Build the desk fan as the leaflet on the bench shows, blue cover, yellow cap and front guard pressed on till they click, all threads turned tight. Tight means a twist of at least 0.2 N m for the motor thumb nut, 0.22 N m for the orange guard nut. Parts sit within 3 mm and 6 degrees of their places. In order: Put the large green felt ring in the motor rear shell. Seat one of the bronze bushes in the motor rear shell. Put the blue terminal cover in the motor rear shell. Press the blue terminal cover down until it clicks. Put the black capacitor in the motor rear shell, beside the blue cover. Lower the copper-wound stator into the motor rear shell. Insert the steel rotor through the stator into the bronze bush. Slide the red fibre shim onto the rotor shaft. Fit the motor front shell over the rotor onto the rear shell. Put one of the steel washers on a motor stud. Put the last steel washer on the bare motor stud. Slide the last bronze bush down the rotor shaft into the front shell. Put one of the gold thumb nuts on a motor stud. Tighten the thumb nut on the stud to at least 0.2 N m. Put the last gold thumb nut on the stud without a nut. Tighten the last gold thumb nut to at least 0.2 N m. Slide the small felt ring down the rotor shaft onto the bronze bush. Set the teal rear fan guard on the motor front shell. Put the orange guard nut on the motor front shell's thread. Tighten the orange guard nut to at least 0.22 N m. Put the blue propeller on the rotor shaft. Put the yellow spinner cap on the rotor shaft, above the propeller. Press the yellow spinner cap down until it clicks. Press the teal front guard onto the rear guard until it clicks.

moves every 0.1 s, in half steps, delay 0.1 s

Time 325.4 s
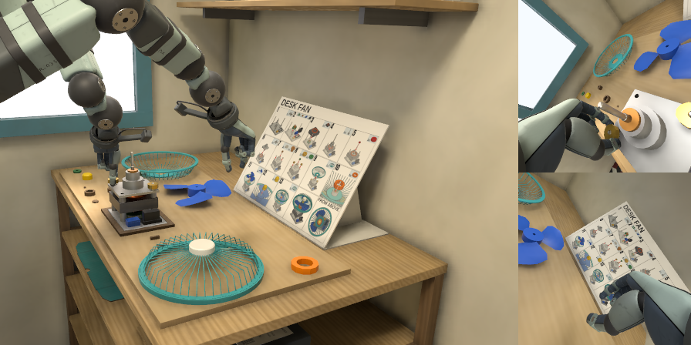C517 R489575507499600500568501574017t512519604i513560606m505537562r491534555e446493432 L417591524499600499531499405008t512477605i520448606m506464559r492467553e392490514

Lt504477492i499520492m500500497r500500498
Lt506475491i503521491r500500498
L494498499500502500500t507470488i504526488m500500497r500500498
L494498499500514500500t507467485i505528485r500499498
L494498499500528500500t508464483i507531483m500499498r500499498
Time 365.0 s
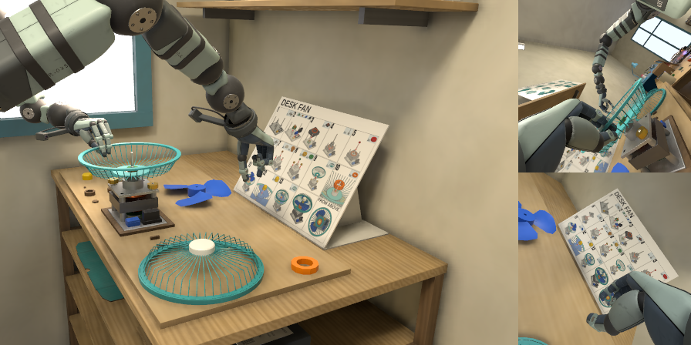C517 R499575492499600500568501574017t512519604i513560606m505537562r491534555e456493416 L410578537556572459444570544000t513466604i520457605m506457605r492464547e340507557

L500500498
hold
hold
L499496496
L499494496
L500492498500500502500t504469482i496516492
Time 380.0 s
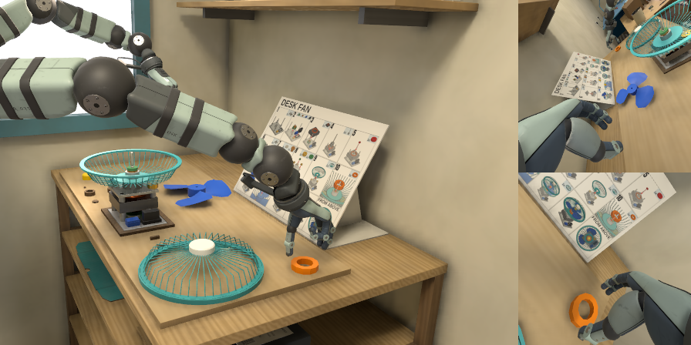C517 R526602462498600500586501551064t513501605i520578606m505577606r492534555e441524436 L433562604500600500413500550029t512482605i520440605m505440606r492466556e355495585

hold
hold
hold
R496498501
R495498503
hold
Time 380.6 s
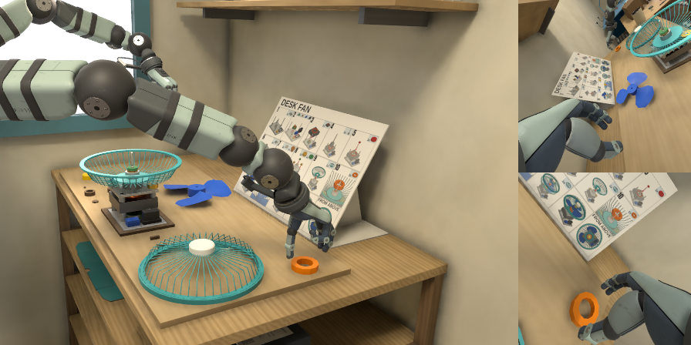C517 R526603462499600500586501551064t513501605i520578606m505577606r492534555e441526436 L433562604500600500413500550029t512482605i520440605m505440606r492466556e355495585

R495496503
hold
hold
hold
R498510498
R498522498
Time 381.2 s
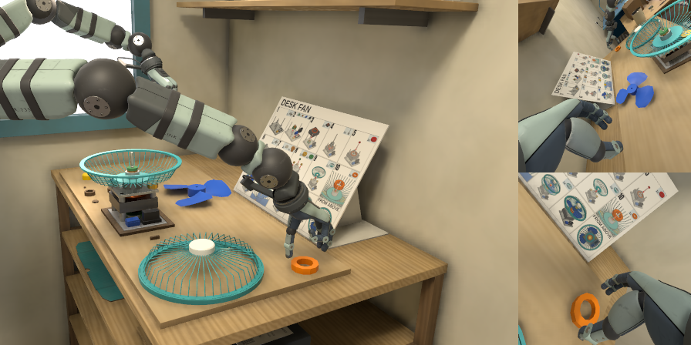C517 R526603463499600500586501551064t513501605i520578606m505577606r492534555e441525436 L433562604500600500413500550029t512482605i520440605m505440606r492466556e355495585

R496528499
R496524499
R496518499
R496514501
hold
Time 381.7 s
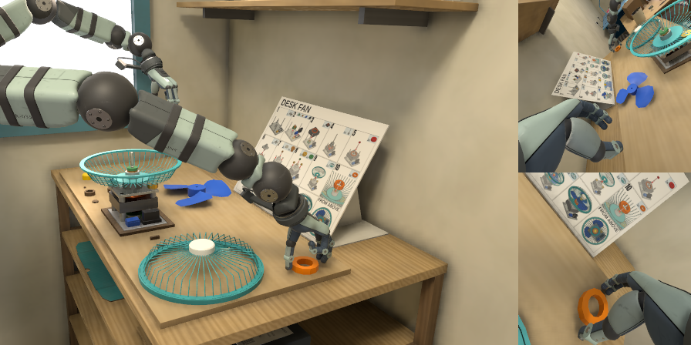C517 R526609462499600500586501551064t513501605i520578606m505577606r492534555e441530437 L433562604500600500413500550029t512482605i520440605m505440606r492466556e355495585

R496500501500502500500
hold
R496498499t500503500i500498500m500497500
Rt500504500i500496500m500495500
Rt500504500
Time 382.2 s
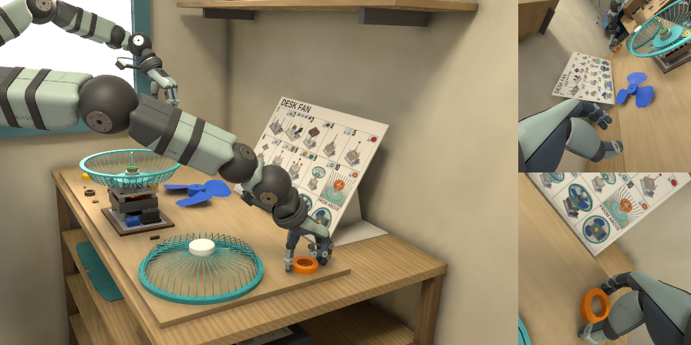C517 R526610463499600500587501550062t513502605i520577606m505576605r492534555e441531437 L433562604500600500413500550029t512482605i520440605m505440606r492466556e355495585

Rt500504500i500496500m500495500
Rt500504500i500496500m500495500
Rt500504500i500496500m500495500
Rt500504500i500496500m500495500
Rt500504500i500496500m500495500
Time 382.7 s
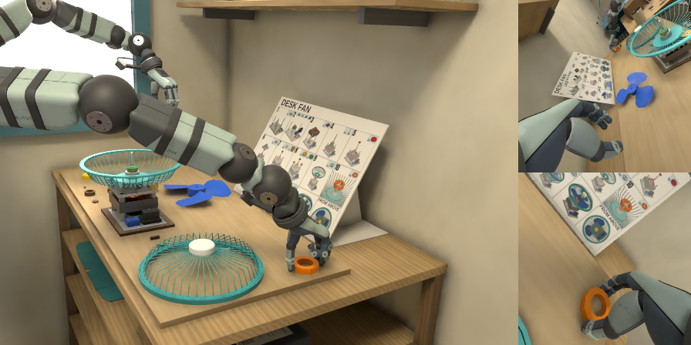C517 R526610463499600500586501550050t513508605i520570606m505570605r492534555e441531437 L433562604500600500413500550029t512482605i520440605m505440606r492466556e355495585

Rt500499500i500501500m500495500
Ri500501500m500495500
Rt500505500i500498500m500498500
Rt500512499i500495500m500496499r500500498
Rt501517498i500492499m500494498
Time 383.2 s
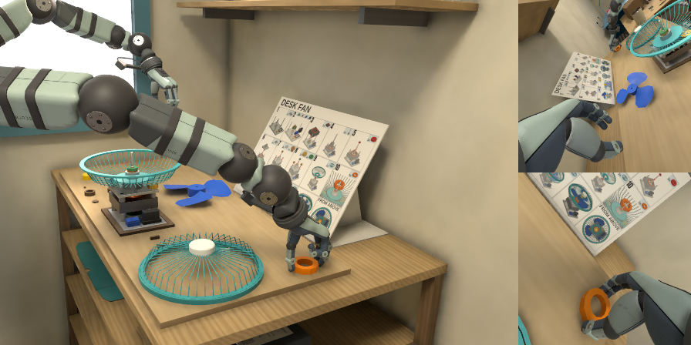C517 R526610463499600500587501550048t513508605i520569606m505568606r492534555e441531437 L433562604500600500413500550029t512482605i520440605m505440606r492466556e355495585

Rt501515498r500500497
R496492501t501515498i499492499m500491498
R496482501r500500498
R496468499r500500498
R496458499
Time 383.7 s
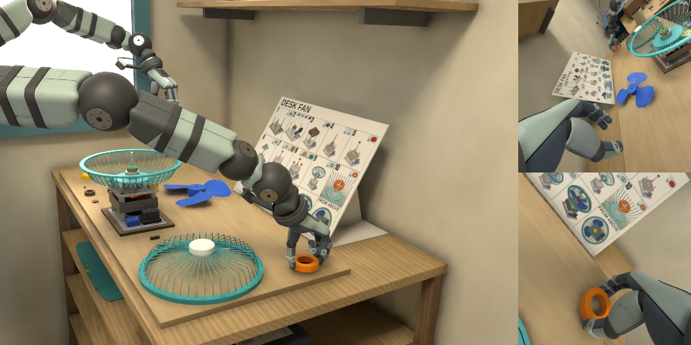C517 R526608462499600500587501550045t513510605i520569605m505567605r492534552e441530437 L434562604500600500413500550029t512482605i520440605m505440606r492466556e355495585

R496462501r500500498
R496480501
Rr500500498
hold
hold
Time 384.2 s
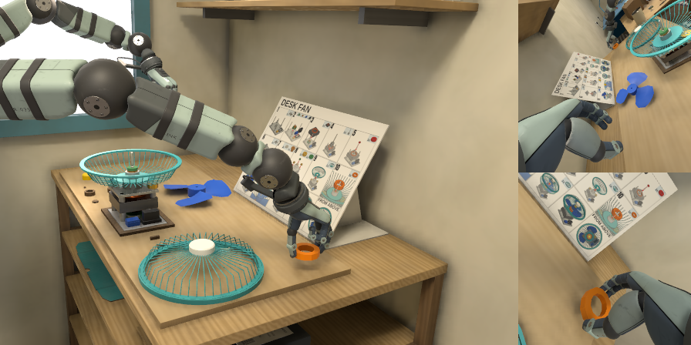C517 R526603462499600500587501550045t513510605i520569605m505567605r492534549e441525436 L433562604500600500413500550029t512482605i520440605m505440606r492466556e355495585

R478488513500494498500r500501499
R458478525500488498500
R436466535500482500500
R419460545500478500500e482440469
R413456552500474500500r500501499
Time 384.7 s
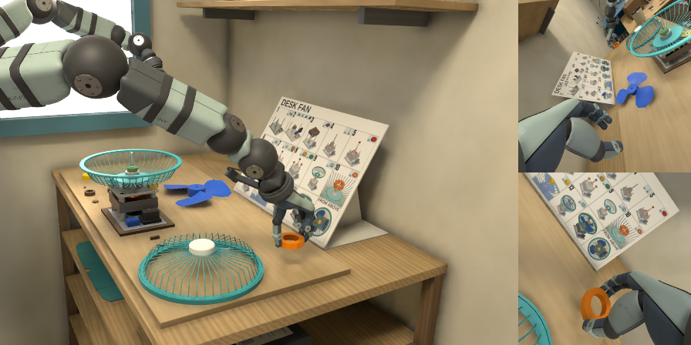C517 R516598468499600500581500559045t513510605i520569605m505567605r492535548e439517432 L433562604500600500413500550029t512482605i520440605m505440606r492466556e355495585

R413456552500474500500
R413458552500474502500
R413458552500474502500
R411458553500474500500
R411456553500474500500
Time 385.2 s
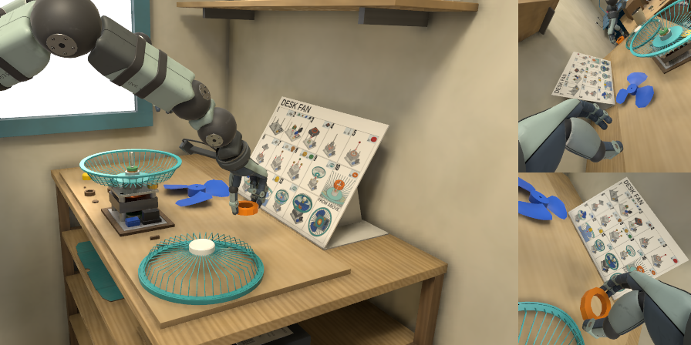C517 R494587482499600500565500576045t513510605i520569605m505567605r492536547e432502425 L433562604500600500413500550029t512482605i520440605m505440606r492466556e355495585

R413458552498474502500e481468498
R413458552498474502500e482470502
R413458552500474500500
R413456554500474500500
R413458554500474500500
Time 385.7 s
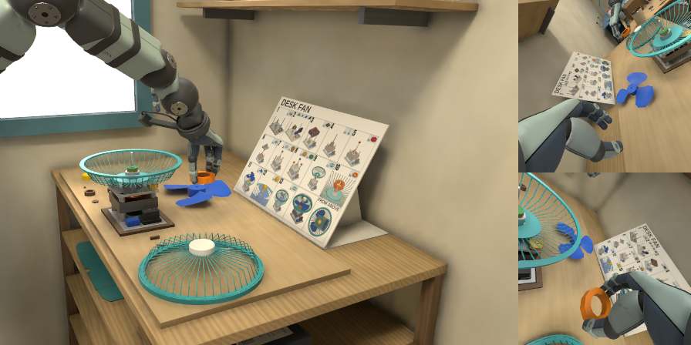C517 R470576496500600500545500589045t513510605i520569605m505567605r492536547e426492424 L433562604500600500413500550029t512482605i520440605m505440606r492466556e355495585

R413458554500474502500
R413458552500474502500
R413458552500474500500
R413458552500474500500
R413462552500474502500
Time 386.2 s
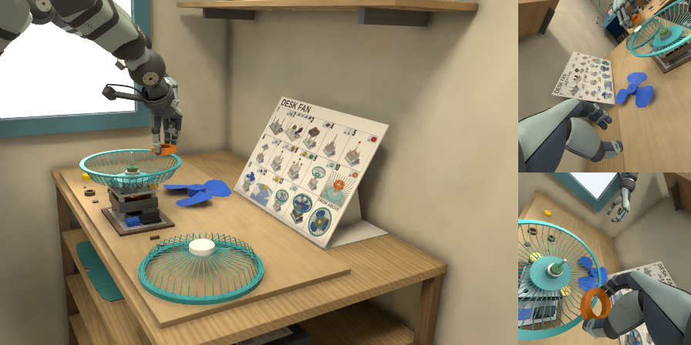C517 R448565510500600499522501598045t513510605i520569605m505567605r492536547e420483428 L433562604500600500413500550029t512482605i520440605m505440606r492466556e355495585

R415482552500474502500
R422510546500476500500
R447538531500480500500
R476554513500486500500
R492560502500492500500e535534522
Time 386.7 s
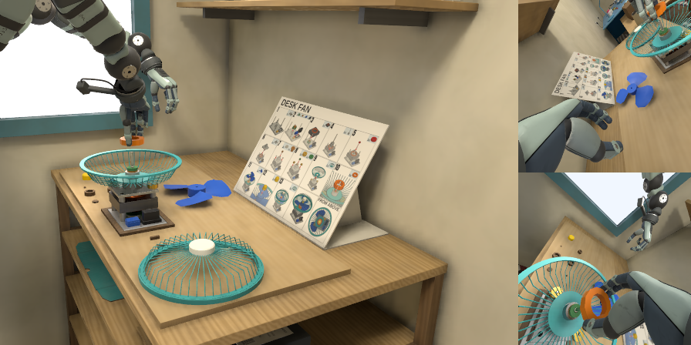C517 R429567521500600499501501600045t513510605i520569605m505567605r492536547e418479438 L433562605500600500413500550029t512482605i520440605m505440606r492466556e355495585

R497556496e532534516
R499550496e528528517
R500542498e522524518
R498526498e515516511
Re505508505
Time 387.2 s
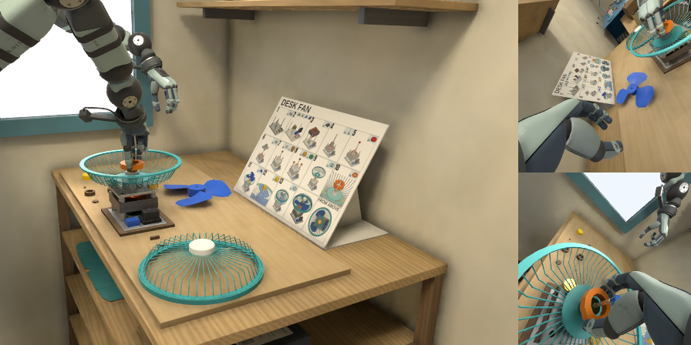C517 R429580521500600499499501600045t513510605i520569605m505567605r492536547e426486443 L433562605500600500413500550029t512482605i520440605m505440606r492466556e355495585

hold
hold
L498498498
hold
R500498498
R502498498
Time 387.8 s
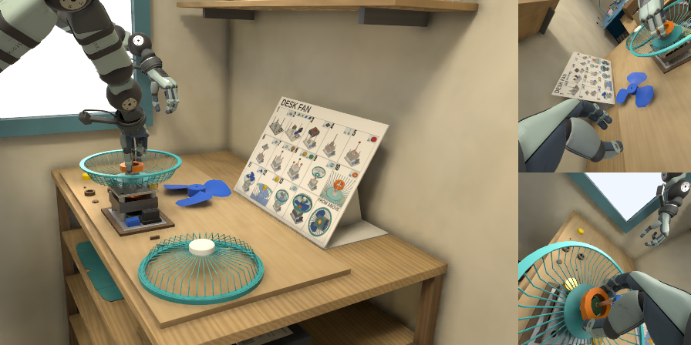C517 R429581521500600499499501600045t513510605i520569605m505567605r492536547e426487443 L433562605500600500413500550029t512482605i520440605m505440606r492466556e355495585

hold
hold
hold
R498500498502500500500
R496502501502500502500
R496504501
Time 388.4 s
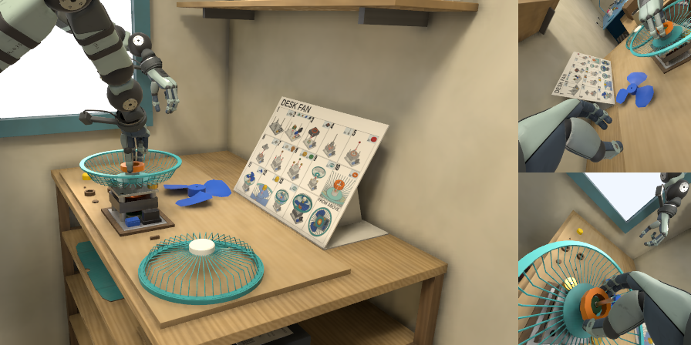C517 R429581521499600500499500600045t513510605i520569605m505567605r492536547e426487443 L433562605500600500413500550029t512482605i520440605m505440606r492466556e355495585

R498506500
R500508498
R500508498
hold
R498500498
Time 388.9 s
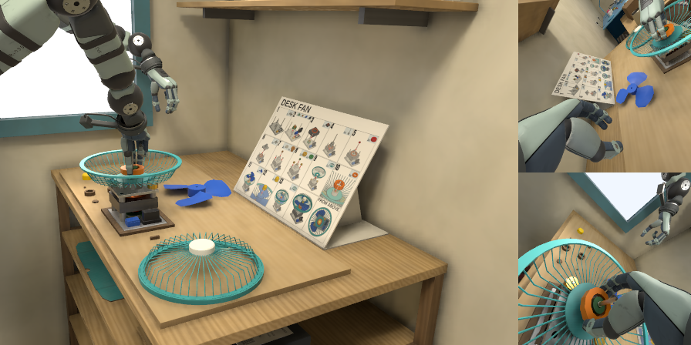C517 R429583521499600500499500600045t513510605i520569605m505567605r492536547e427488443 L433562605500600500413500550029t512482605i520440605m505440606r492466556e355495585

hold
hold
R498504498
R498510498502500498500
hold
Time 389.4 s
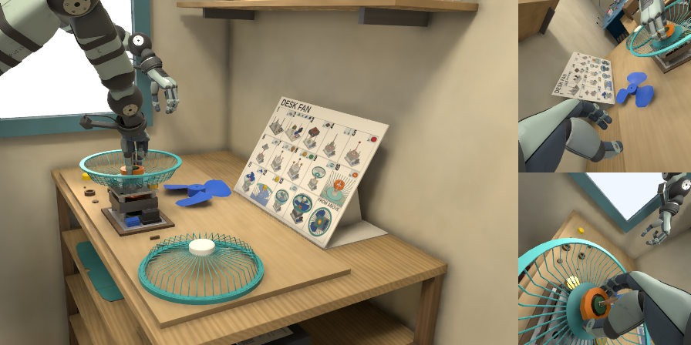C517 R429583521499600500499500600045t513510605i520569605m505567605r492536547e427488443 L433562605500600500413500550029t512482605i520440605m505440606r492466556e355495585

R500502498502500500500
hold
hold
R498498498498540500500
R498498498498578500500
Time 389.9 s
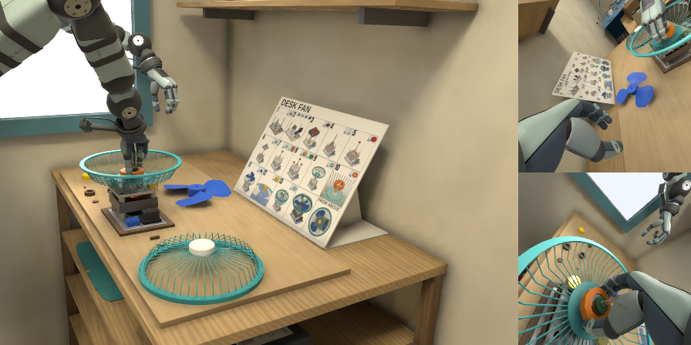C517 R429584521499600500502500600045t513510604i520568605m505567605r492536547e428489443 L433562605500600500413500550029t512482605i520440605m505440606r492466556e355495585

R498498498500592500500t499515498m500493499
R498498498500590500500e462468585
R498498500500590500500e455476601
R498498500500590500500e446484609
R500498500502592498500
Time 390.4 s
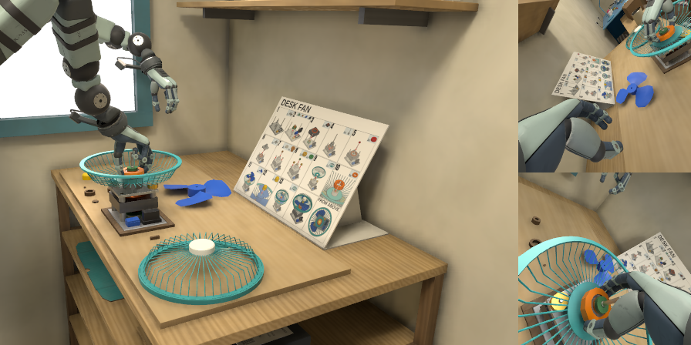C517 R429584521499600499574501567045t511510604i520568605m505568605r492536547e419481461 L433562605500600500413500550029t512482605i520440605m505440606r492466556e355495585

R500498498500596498500t503514498
R500498498500598500500
R500498498502600500500i500494500
R500498498502576500500t501507500i500497500m500497500
R500498498500536500500t499500500i500501500m500501500
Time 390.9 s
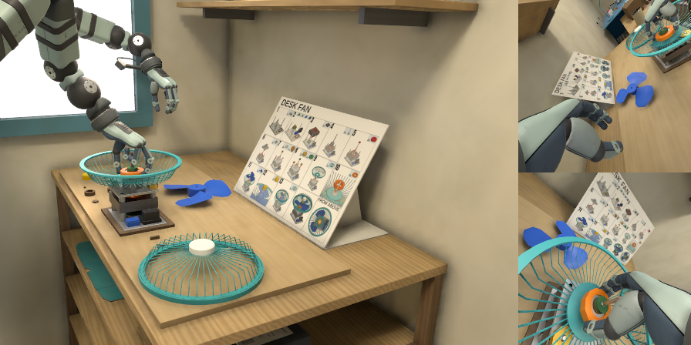C517 R429584521500600500599500488046t511510604i520568605m505567606r492536547e403482486 L433562605500600500413500550029t512482605i520440605m505440606r492466556e355495585

R500498498500482502500t500499500
R500498498500428502500i500501500m500501500e531484453
R499498496500398500500t501500500i500501500m500501500
R499500494500392500500t500499500i500502500m500502500e557486407
R501500496500396502500t499497500i500504500m500504500e544486403
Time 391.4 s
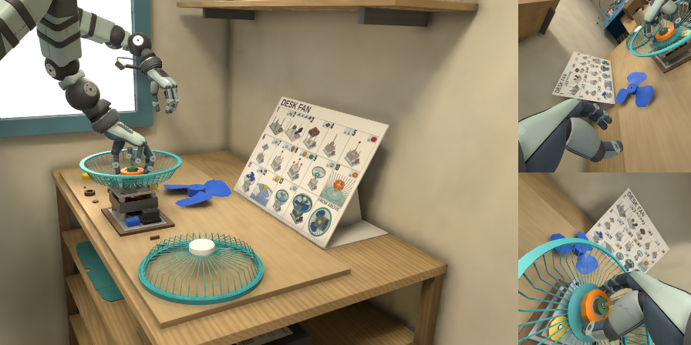C517 R429584521500600499594500533051t512507604i520570605m505570606r492536547e407480480 L433562605500600500413500550029t512482605i520440605m505440606r492466556e355495585

R502500498500402502500t499497500i500503500e530486414
R498498498502404500500t500498500r500499502e521492433
R496498499502400500500t501500500r500499504e529506441
R498496500502396502500r500498505
R500498498500390502500t501501500r500499505
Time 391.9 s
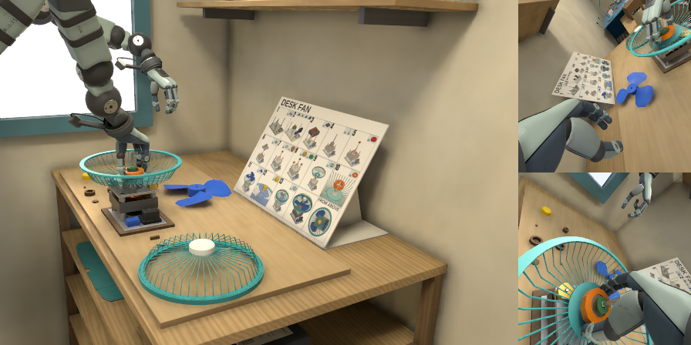C517 R429584521500600499532501595056t511504604i520573605m505573606r492535550e415477460 L433562605500600500413500550029t512482605i520440605m505440606r492466556e355495585

R501500496500396502500t501502500i500499500m500498500r500499505
R500500498500432500500t501505500i500495500m500495500
R498498498502480500500t501505500r500500502
R496498499500540500500t500505500i500501500m500495500
R496500499500588500500t501500500i500502500m500494500
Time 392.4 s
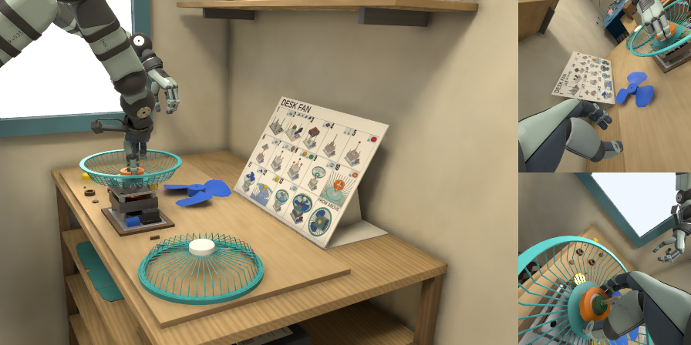C517 R429584521499600500478500597050t512507604i520571605m505569606r492534555e423483454 L433563605500600500413500550029t512482605i520440605m505440606r492466556e355495585

R498498498500606498500t500501500i499500500m500499499
R500500498500608498500t501506500i500496500m500497499r500500499e458474553
R500500498500602500500t501511499i500493499m500494498r500500498e471490557
R500500498500598500500t501514498i500493499m500492498r500500497e478504566
R500500498500598500500t501513499e476512582
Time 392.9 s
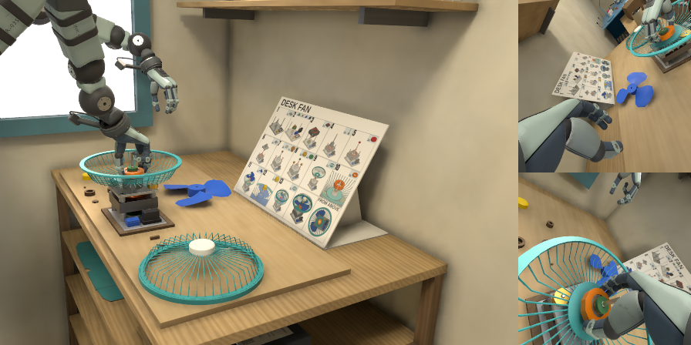C517 R429584521499600499564501576046t512510604i520568605m506568605r492534554e414477462 L433562605500600500413500550029t512482605i520440605m505440606r492466556e355495585

R500498500500602498500t501515499i499494500m499490499r500500498e458516598
R500498500500608498500r500500498e456522597
R500498498500612498500r500500498
R500498498502592500500t501509499i500498500m500495499r500500499
R498498498502552500500t501501500i501500500m500500499r500500501
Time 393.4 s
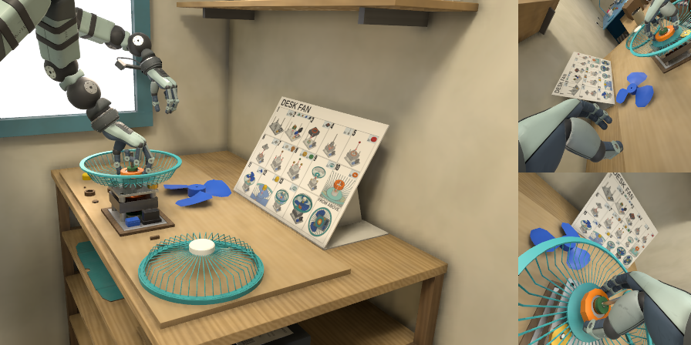C517 R429584521500600499600500493046t511510605i519567605m505568606r492534551e404481485 L433562605500600500413500550029t512482605i520440605m505440606r492466556e355495585

R500498498500498500500t501499500i500501500
R500500498500438500500m500500499
R499500496500402502500t501499500i500501500m501501500e547480427
R499500494500392502500t500499500i500501500
R501500496500396500500t500496500i500504500m500504501e550486404
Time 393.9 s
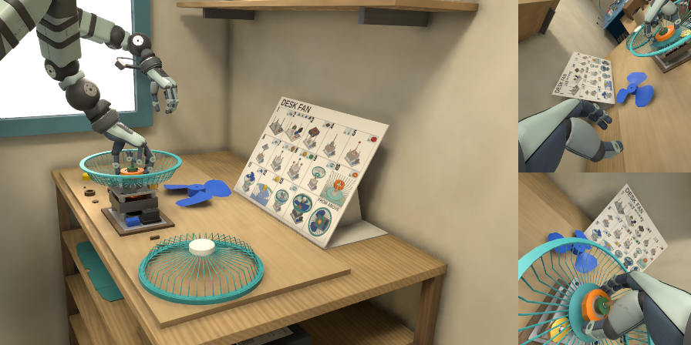C517 R429584521499600499596501529050t512507605i520569605m505570605r492534552e406480481 L433562605500600500413500550029t512482605i520440605m505440606r492466556e355495585

R502500498502400500500m500504500e526484417
R498498498500404500500t500499500r500500501e517488431
R496496501500402500500m500501500r500500502e525502442
R498496500502400500500r500500503
R500498498502394500500
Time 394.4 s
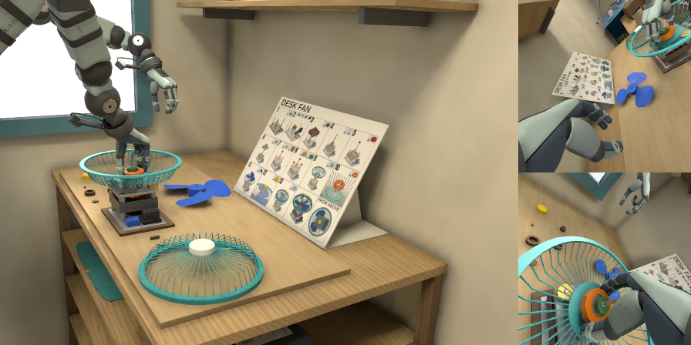C517 R429584521499600499536501593056t512505605i520573605m506574606r492534553e415477460 L433562605500600500413500550029t512482605i520440605m505440606r492466556e355495585

R499500496500392502500m500499500
R500500498500420500500t500504500i500496500m500496500r500500501
R498498498500464500500i500495500m500495500
R496498501500524500500t500504500m500495500
R496498499500576500500t500504500i500501500m500495500
